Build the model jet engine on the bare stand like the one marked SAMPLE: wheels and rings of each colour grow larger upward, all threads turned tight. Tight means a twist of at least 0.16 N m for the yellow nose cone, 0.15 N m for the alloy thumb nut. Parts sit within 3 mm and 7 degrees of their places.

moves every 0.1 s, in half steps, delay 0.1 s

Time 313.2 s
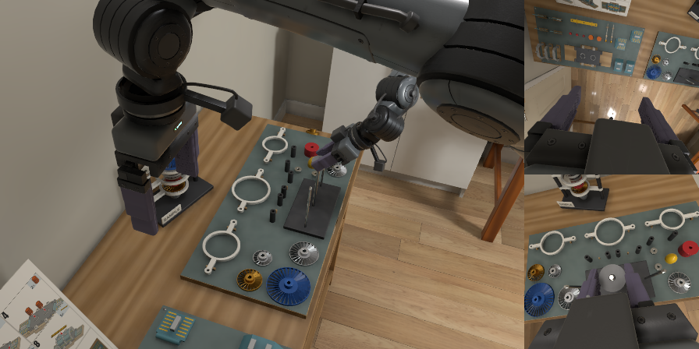C543 R542714492438575522533499594040e621616534 L474608354500600500535500594094e542541322

R500580500e492554480
R502580501
R502578501
R500574500
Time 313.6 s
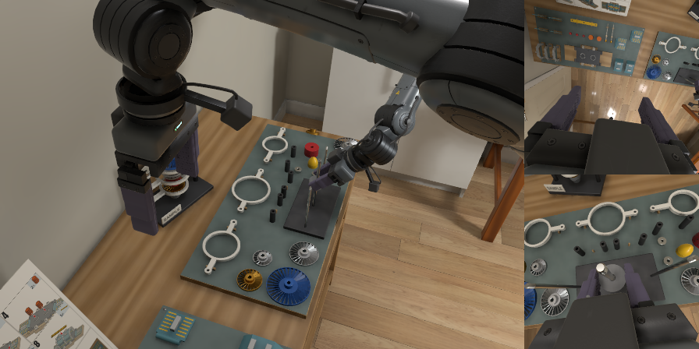C543 R542730492438575522533500594040e618628530 L474608354500600500535500594094e542541322

R500566500
R502546501e500534481
R502528501500500500512e508524490
R502514501
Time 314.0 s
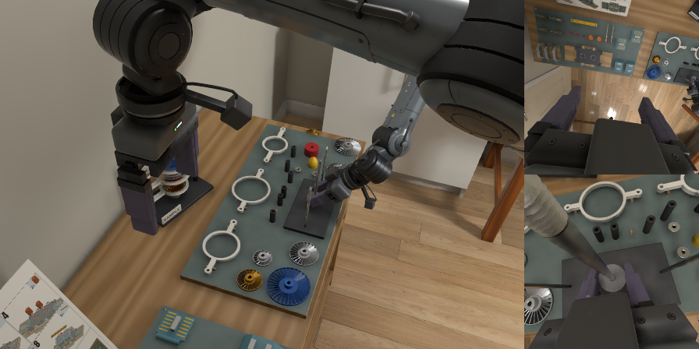C543 R542747492437575522533500594040e615637524 L474608354500600500535500594094e542541322

hold
hold
hold
hold
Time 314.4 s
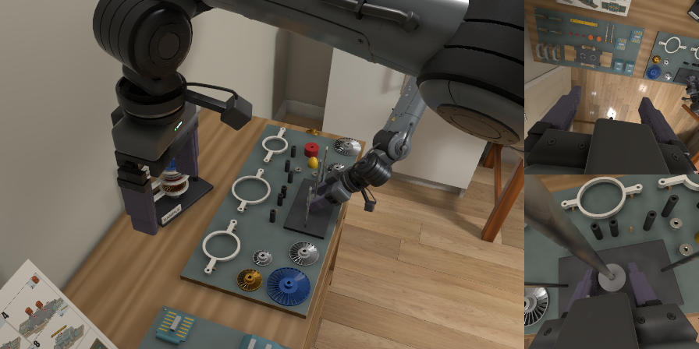C543 R543749492437575523533500594052e616639524 L474608354500600500535500594094e542541322

hold
hold
R512484496
R524464491
R530442493
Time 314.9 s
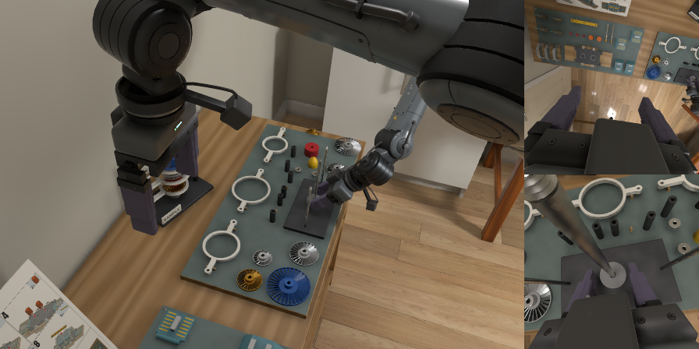C543 R544746491437575522533500594052e617638524 L474608354500600500535500594094e542541322

R528422490e531454533
R521408492e533448534
R515404494e538450532
R511404497e541452528
